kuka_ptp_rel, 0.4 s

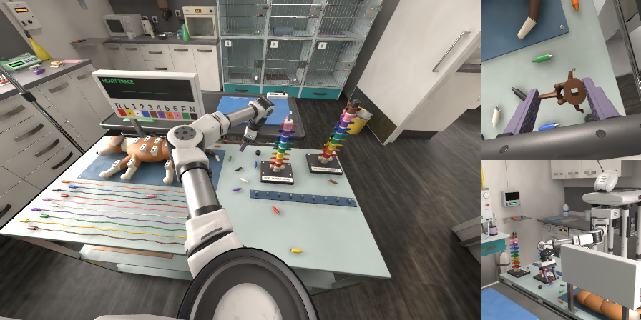R joints -36 96 98 77 100 97 -126, 853 55 87, 3 36 -93, 100 -8 0, 60. Torso joints 638. Base. Camera 250 8 611, 69 7 -72, 10 -100 0

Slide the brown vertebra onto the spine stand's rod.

PTP_REL {A1 -5.16, A2 2.51, A3 -1.94, A4 7.60, A5 1.47, A6 -6.87, A7 22.02}
GRIP(49.7)
